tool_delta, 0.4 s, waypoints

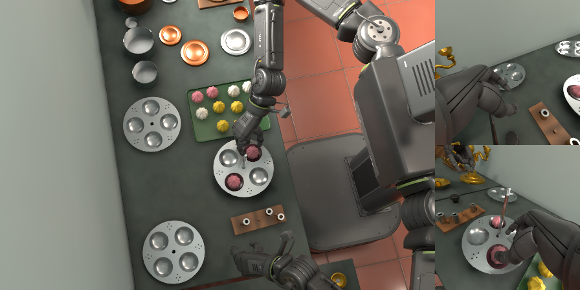R 92 1316 366, 23 88 -41, -85 -3 -53, 24, tips 13 14 105, 12 65 106, 5 36 62, -9 35 54, -18 34 49. L 66 1271 98, -9 88 46, 98 0 19, 17, tips 13 -19 104, 13 -60 105, 5 -37 62, -8 -34 55, -18 -33 50. Base. Camera 1402, 0 96 27, 100 0 0

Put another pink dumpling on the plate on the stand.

R507572492517501474502t500499500i500501500m500500500r500499501l500500500 L500500500t500500500i500500500m500500500r500500500l500500500 B500500500
